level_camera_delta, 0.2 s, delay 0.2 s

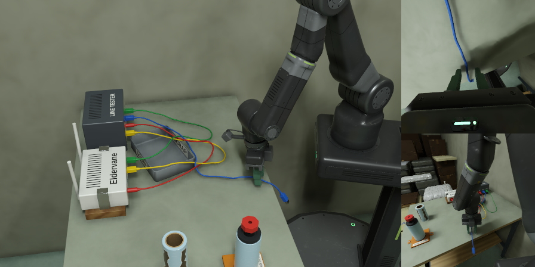R 173 916 975, 13 99 -4, 28 0 96, 32. Base. Camera 939, 0 61 79, 100 0 0

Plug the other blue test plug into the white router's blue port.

R500500500500500500468
